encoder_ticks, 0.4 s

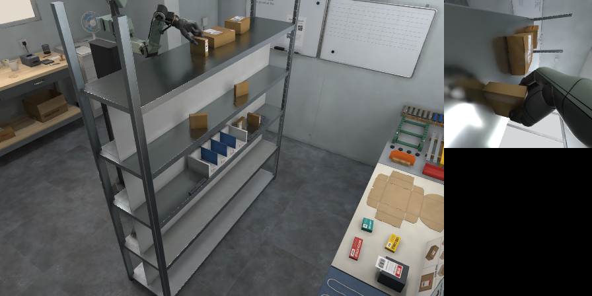R joints 111 92 55 53 -104 -93, -16 -746 840, 0 -76 -65, 100 0 1, 29, tips 19 31 149, 31 80 150, 8 80 150, -14 51 68. Torso joints 827. Base. Camera -1543 -1897 1440, 68 44 -58, 54 -84 1
3307,3091,2676,2655,867,989,29,19,31,149,31,80,150,8,80,150,-14,51,68,827,0,0,2048

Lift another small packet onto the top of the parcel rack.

3308,3156,2595,2653,877,975,42,19,24,149,31,87,150,8,88,150,-14,50,72,827,0,0,2048
